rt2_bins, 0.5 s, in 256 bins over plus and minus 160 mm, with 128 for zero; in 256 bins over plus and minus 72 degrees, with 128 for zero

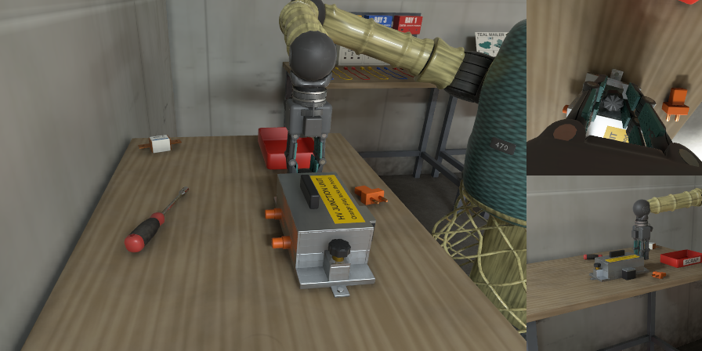R 726 -76 73, 0 0 -100, -95 32 0, 35. Base. Camera 1116 522 409, -40 -80 -44, -90 44 2

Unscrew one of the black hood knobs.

0 121 106 133 128 128 128 159 128 128 128
